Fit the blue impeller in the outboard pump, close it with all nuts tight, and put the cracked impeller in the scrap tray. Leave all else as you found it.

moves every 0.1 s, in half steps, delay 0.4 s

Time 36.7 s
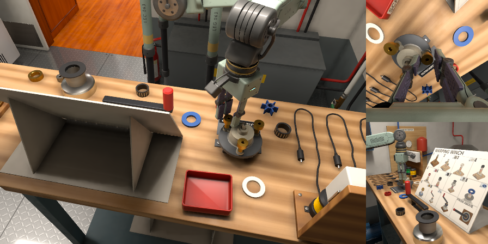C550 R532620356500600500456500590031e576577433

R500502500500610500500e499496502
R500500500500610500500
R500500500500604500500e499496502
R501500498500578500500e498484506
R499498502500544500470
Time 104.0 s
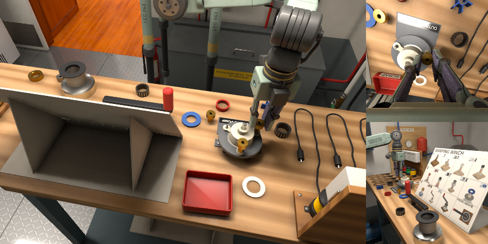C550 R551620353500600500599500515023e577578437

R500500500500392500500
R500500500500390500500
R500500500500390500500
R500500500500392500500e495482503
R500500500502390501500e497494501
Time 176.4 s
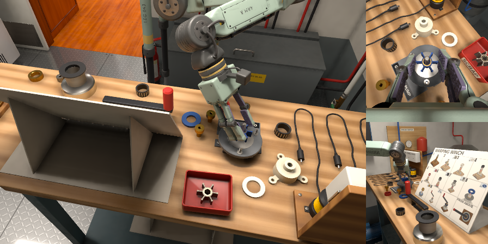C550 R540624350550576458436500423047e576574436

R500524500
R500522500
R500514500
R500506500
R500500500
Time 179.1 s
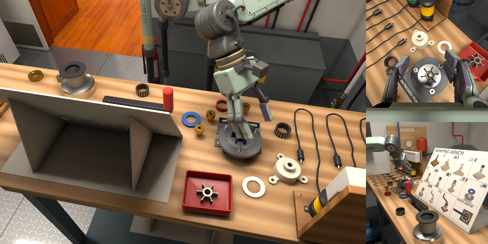C550 R549616343538575446418500443072e581579450

R545536470492540499500
R531524481496526501500
R513512492498512499500
R503504497498504499500
hold
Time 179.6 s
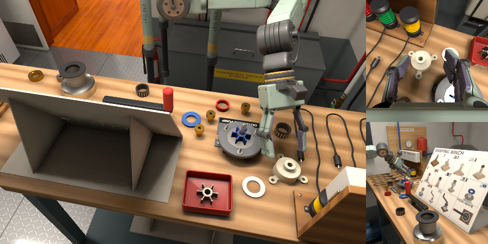C550 R564624333512571431401501484072e584593461

hold
R500506500
R500512500
R500524500
R500530500
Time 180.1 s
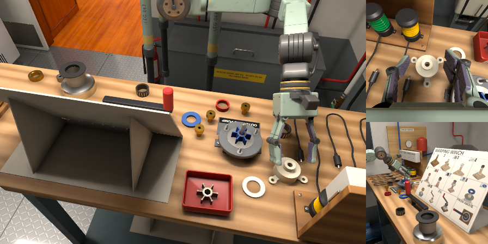C550 R568627331503569428400500496072e585599462

R500536500
R500530500
R500522500
R500512500
R500504500
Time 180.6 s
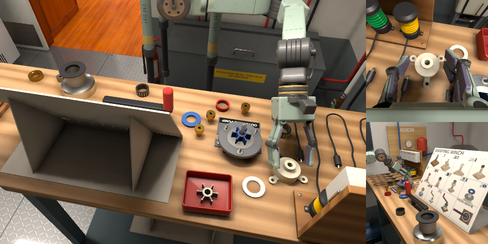C550 R568631331503570428400500496072e585601463

hold
R500500500502500501476
hold
R500500500
hold
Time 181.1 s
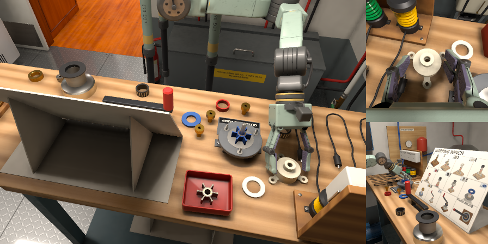C550 R568636331503569428400500496072e585604463

hold
hold
hold
hold
hold
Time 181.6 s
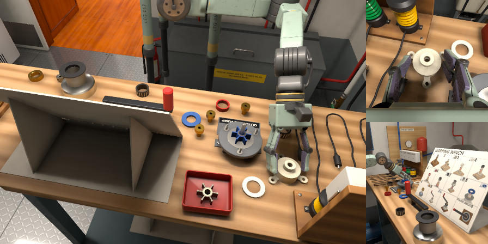C550 R568636331503570429400500496061e585603463

hold
hold
hold
R500490500
R500478500
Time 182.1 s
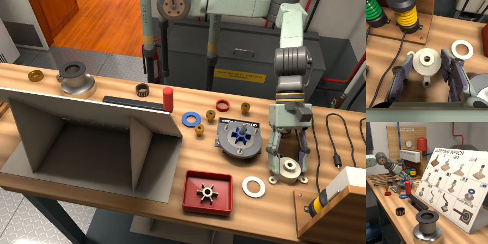C550 R568636331503570429400500496057e585603463

R497460503498498499500
R490446505500492500500
R474432515500480500500
R458424524500466500500
R445422535500454500500
R436424540500446500500
R431436543502442501500
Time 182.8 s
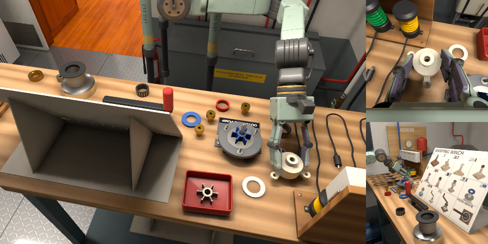C550 R567629331504570428400500494057e585599463

R430454542502442501500e470406431
R434480542502444501500
R439502539501448498500
R454514531501460498500
R468514521500472500500
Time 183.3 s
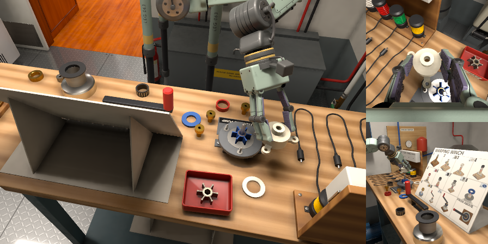C550 R552609341535570437413500452057e580576452

R486508510502486501500
R495504503502494501500
R500500500
hold
R500500500
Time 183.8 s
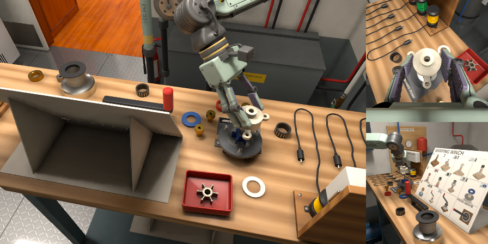C550 R540610349555569453435500424057e574566438

R500504500
R499510502
R499522502
R502532501
R500538500
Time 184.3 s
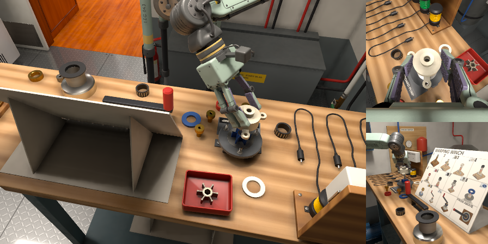C550 R540610350555570454436500423057e573566438

R500536500499500502500
R500532500
R500528500
R499524502
R500524500
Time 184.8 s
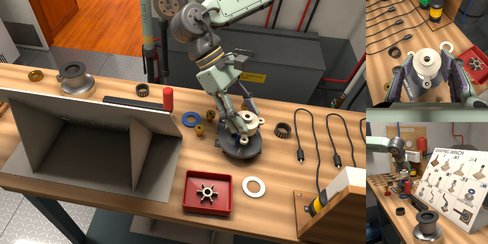C550 R540617350555570454436500423057e574569437

R500522500
R500520500
R500514500
R500510500
hold
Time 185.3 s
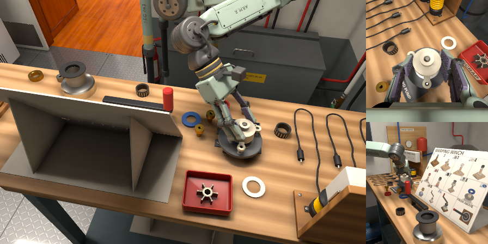C550 R540624350555570454436500423057e575572436

hold
hold
R500504500500500500515
hold
hold
hold
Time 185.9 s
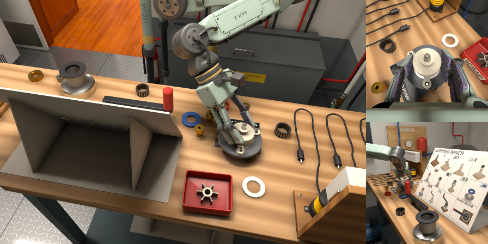C550 R540626350555570454436500423057e575573436

hold
hold
hold
hold
R500490500
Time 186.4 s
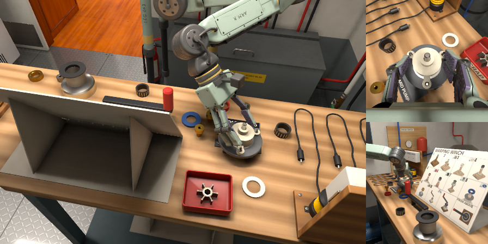C550 R540627350555570454436500423072e575573436

R500480500
R500466500
R499454502
R497446501499500502500
R496448501501498504463
R489464503502492513500
R479484506503488522500
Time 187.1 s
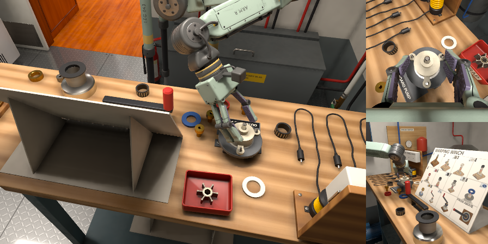C550 R540620350555570454436500423072e575571437

R467506510507482532500
R463518511509478537500
R458526512510474539500
R458528512512474540500e495510482
R456528513513472538500e494494487
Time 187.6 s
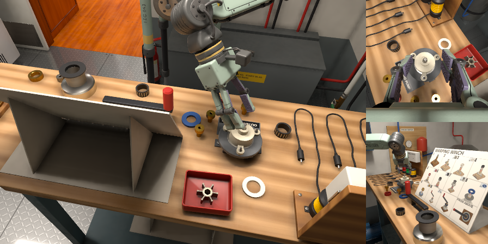C550 R536613351547579460442493419053e574570436

R458526514516472537500e494502486
R458528514516470537500
R458530514518470535500
R458528512519472531500
R463524511518474529500
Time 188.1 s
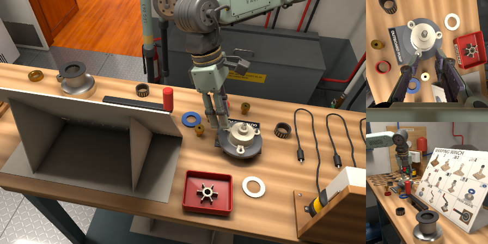C550 R525620355526594479467488406035e573573431

R472518508514480521500
R484512505510486514500
R491506503
hold
hold
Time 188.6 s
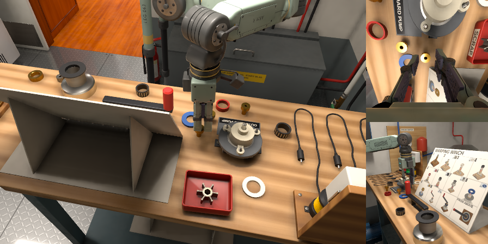C550 R515626358503600497492497400035e573580426

hold
R503506499
R503514499
R504524499
R503528499500498500500
R503524499
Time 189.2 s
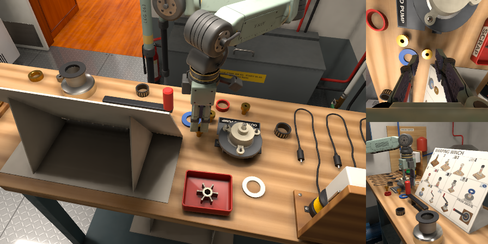C550 R514627358500600500495500400035e573581425

R500514500
R500506500
hold
hold
R500500500500500500465
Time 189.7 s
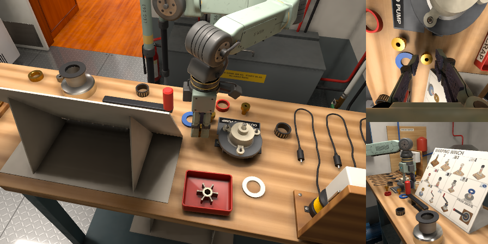C550 R515633358500600500496500400035e574584426

hold
hold
hold
hold
hold
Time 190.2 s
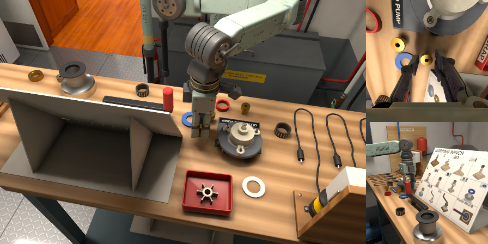C550 R515633358500600500496500400031e574584426

hold
hold
hold
hold
R500492500
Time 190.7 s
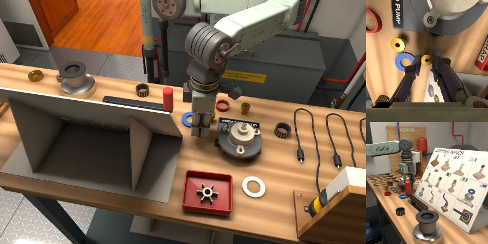C550 R515633358500600500496500400023e574584426

R503482499
R509464492500492500500
R519450485500482500500
R534436473500466500500
R548432461500452500500
R560438452500440500500e487468494
R565448448500434500500
